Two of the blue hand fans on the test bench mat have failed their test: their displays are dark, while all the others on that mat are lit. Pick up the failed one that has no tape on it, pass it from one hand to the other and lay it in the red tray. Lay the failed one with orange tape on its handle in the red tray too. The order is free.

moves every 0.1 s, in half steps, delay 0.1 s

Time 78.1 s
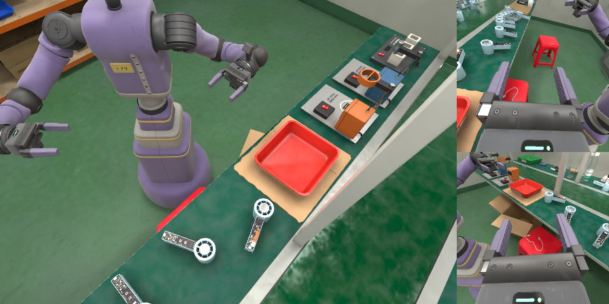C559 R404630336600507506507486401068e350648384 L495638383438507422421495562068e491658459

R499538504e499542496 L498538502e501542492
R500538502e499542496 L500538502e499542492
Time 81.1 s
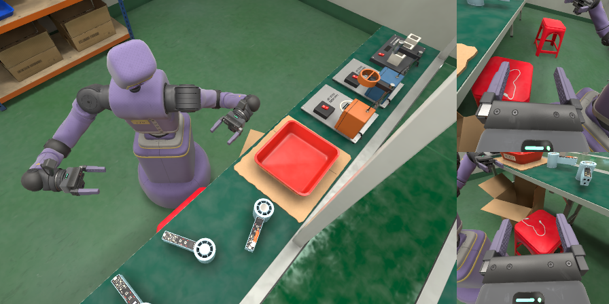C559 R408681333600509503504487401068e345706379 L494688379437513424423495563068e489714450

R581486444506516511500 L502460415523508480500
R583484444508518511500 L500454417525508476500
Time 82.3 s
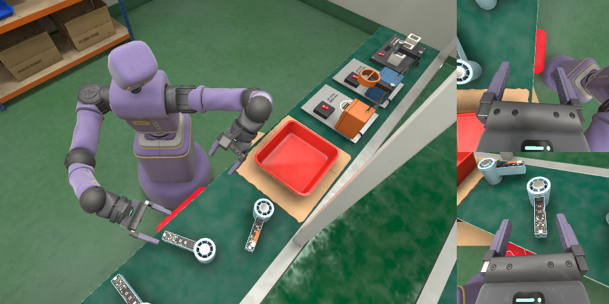C559 R461673295589536472471500404068e386679350 L496656335452580464431491572068e521657397

L497464478516502484500
L497478490509500491500
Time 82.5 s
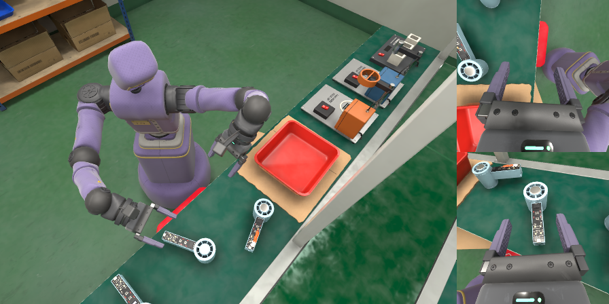C559 R464672294588537471468500405068e391676350 L496652332458586471431490571068e515649390

hold
L498498502
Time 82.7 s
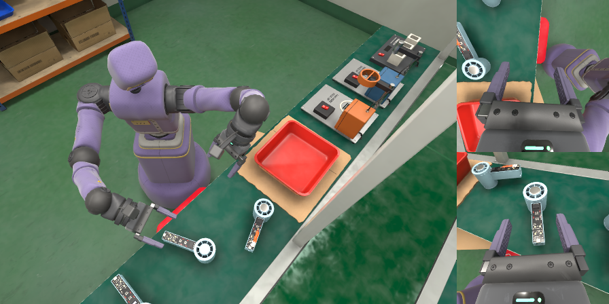C559 R463672294588537470468500405068e391676350 L495650331460588474430490571068e512645386

hold
hold
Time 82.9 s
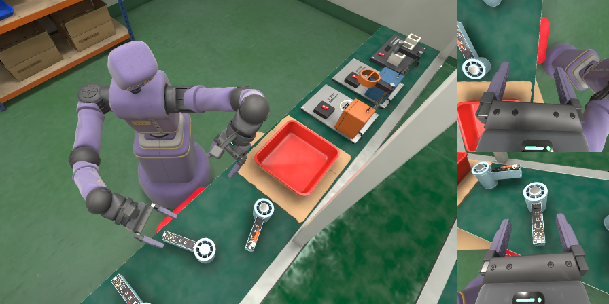C559 R464672294588537470468500405068e391676350 L496650331460588473430490571068e512645386

hold
R495498507
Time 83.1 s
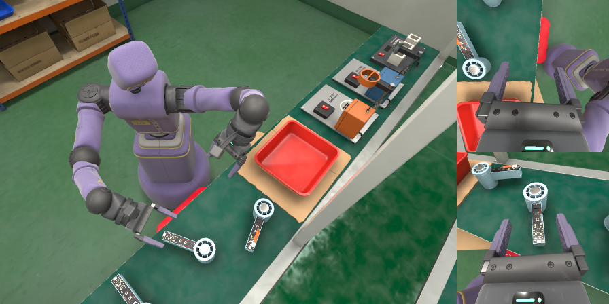C559 R464672294588537470468500405068e391676350 L496650331460588473430490571068e512645386

R493498509 L495498505
hold
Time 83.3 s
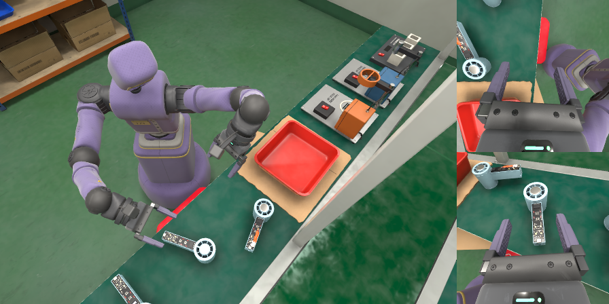C559 R463672294588537470468500405068e390676350 L495650331460588473430490571068e512645386

hold
hold
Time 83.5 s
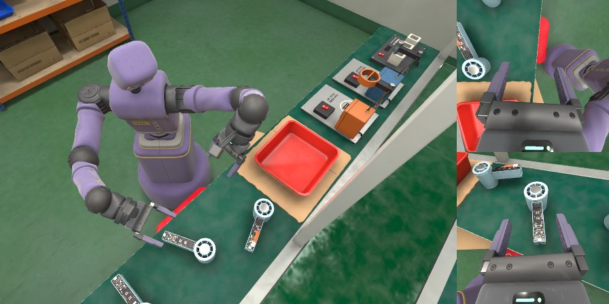C559 R463672294588537470468500405068e390676350 L495650331460588473430490571068e512645387

R504524497
R511550490502500500500
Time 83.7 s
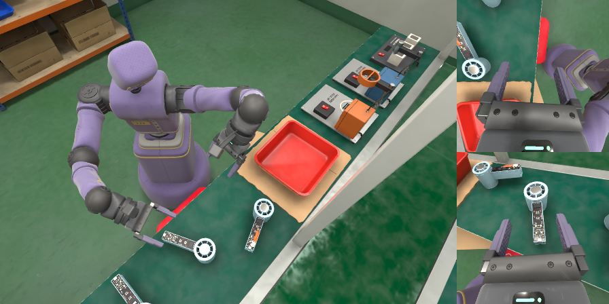C559 R463673294588537470468500405068e390676350 L495650331460588473430490571068e512645387

R515558492
R514552496500502498490
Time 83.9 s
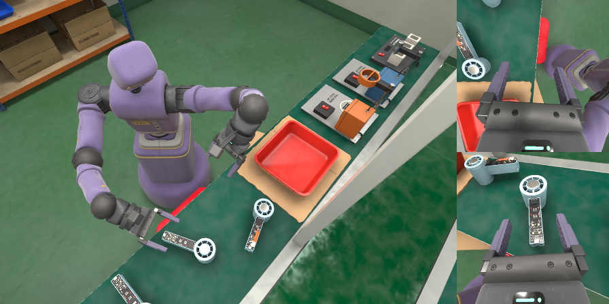C559 R465680292588537471468501405068e392678351 L495650331460588473430490571068e512645386

R510540499
R506528501500500500460
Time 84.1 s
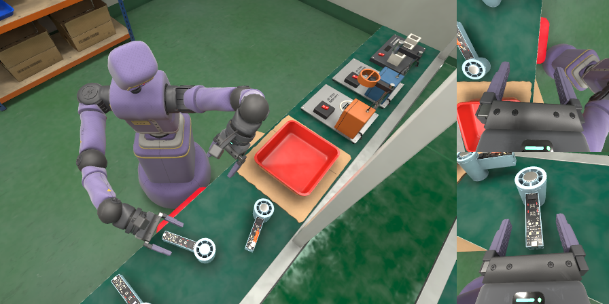C559 R467685291588537470468501405068e394681351 L495650331460588473430490571068e512645386

R503514506500500500460
R499504506500500500460
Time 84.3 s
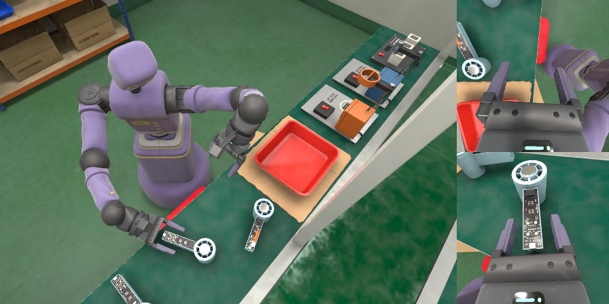C559 R468688291588537470468501405045e396682352 L495650331460588473430490571068e512645387

R497498505500500500462
hold
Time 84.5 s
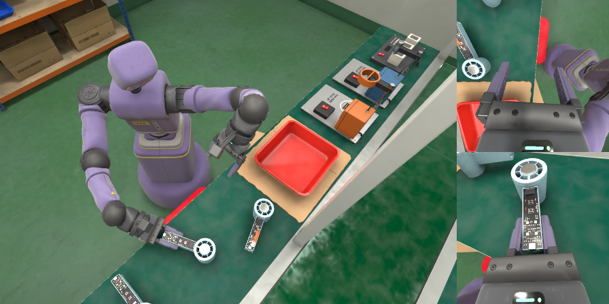C559 R468688291588537470468501405024e396682352 L495650331460588473430490571068e512645387

R497498507
hold
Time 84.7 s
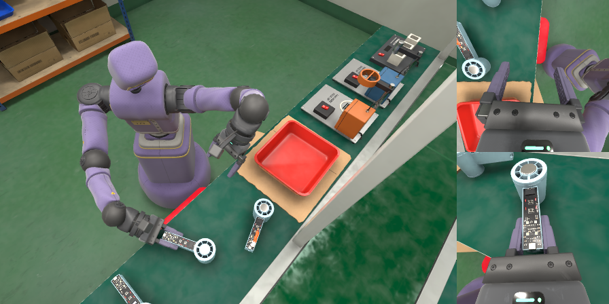C559 R468688291588537470468501405024e396682352 L495650331460588473430490571068e512645387

R495496507
R489482510
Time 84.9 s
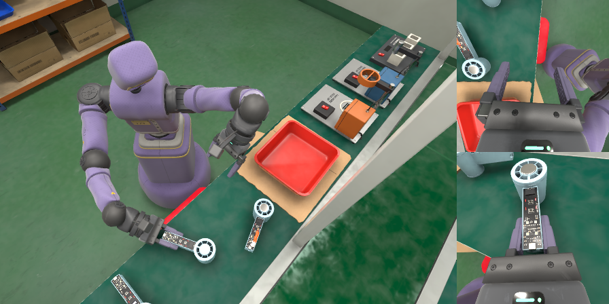C559 R468688291588537470468501405024e396682352 L495650331460588473430490571068e512645387

R482466517
R478448531498494502500
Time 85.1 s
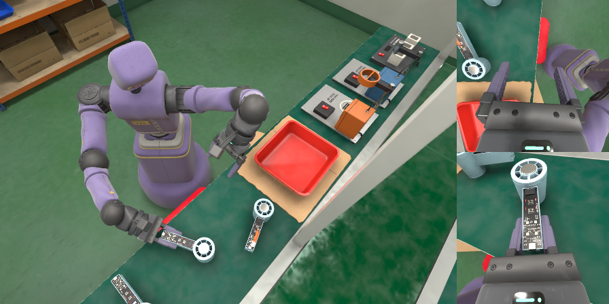C559 R467686291588537470468501405024e395682352 L495650331460588473430490571068e512645387

R480434547499486504500
R497438565501478506500
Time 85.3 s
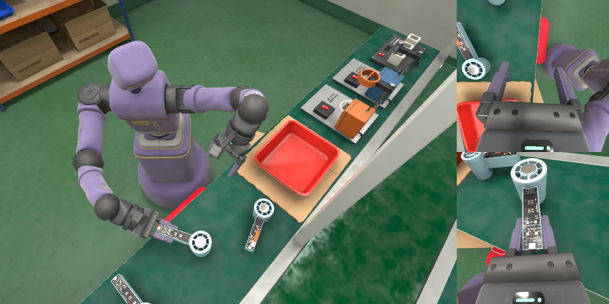C559 R465680295588539473471500404024e391681351 L495650331460588473430490571068e512645387

R515450579501472508500
R524458583501468510500
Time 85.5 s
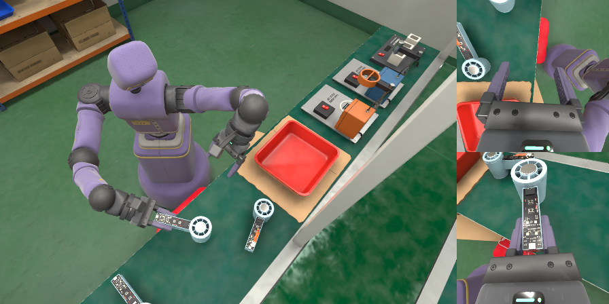C559 R465674302589542481480499402024e389678350 L495650331460588473430490571068e512645387

R526462585499466510500
R526466583499468510500
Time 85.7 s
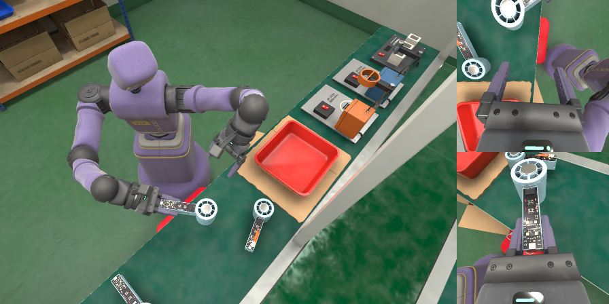C559 R468670311589546492492499400024e390675350 L495650331460588473430490571068e512645387

R525468579501470510500
R522472568501472508500
